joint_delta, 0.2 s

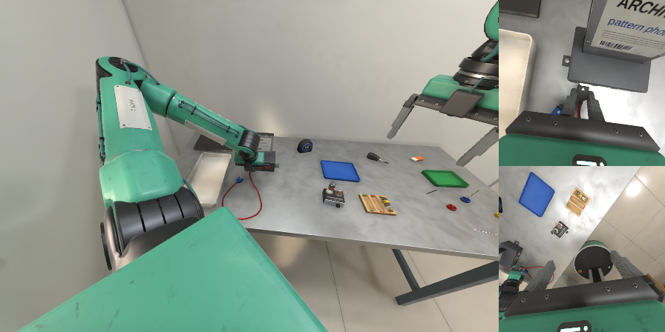R joints 106 4 -74 74 -79 111 -106, 573 67 338, 0 0 -100, 0 -100 0, 110. L joints -19 108 -5 130 61 -62 101, 442 489 35, 29 29 -91, 70 -71 0, 21. Torso joints 541. Camera 105 67 538, 46 59 -67, 79 -62 0

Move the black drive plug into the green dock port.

R500498499496499500498500 L491500509489494501498479
